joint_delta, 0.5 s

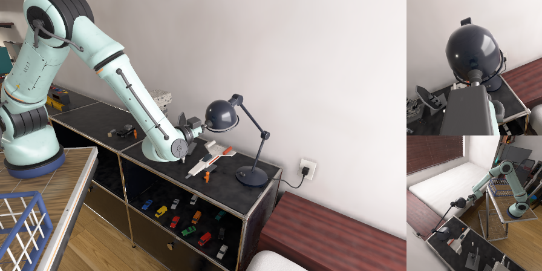R joints 129 42 14 109 114 72 -151, 175 -652 366, 54 -84 7, -83 -54 -10, 0. Camera -515 -500 695, 87 -16 -47, -17 -99 3

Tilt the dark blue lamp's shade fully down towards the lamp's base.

R489660537422547658395500
